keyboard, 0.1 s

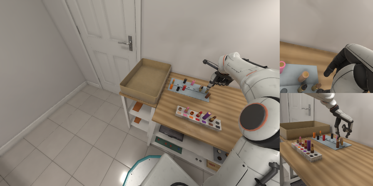R 556 521 530, -1 100 0, 83 1 55, 22, tips 22 36 177, 22 97 178, 9 61 105, -14 57 93, -31 55 84. Base. Camera 611, 0 75 66, 100 0 0

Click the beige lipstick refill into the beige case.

> f9 x7 index 0 -1 0
